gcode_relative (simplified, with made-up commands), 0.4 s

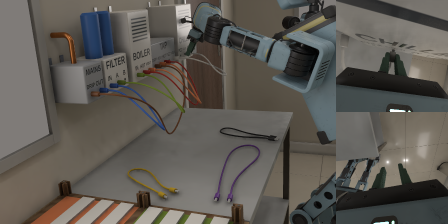R 369 -340 230, 0 1 -100, 44 -90 -1, 35. L 679 98 343, 44 15 -89, 32 -95 0, 14. Base. Camera -552 1588 613, 66 -70 -28, -74 -67 -7

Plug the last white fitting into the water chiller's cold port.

T2 G91 G1 X10.8 Y4.1 Z-0.6 A0.0 B0.0 C0.0 S0.0
M100 (base) -0.4 0.0 0.0
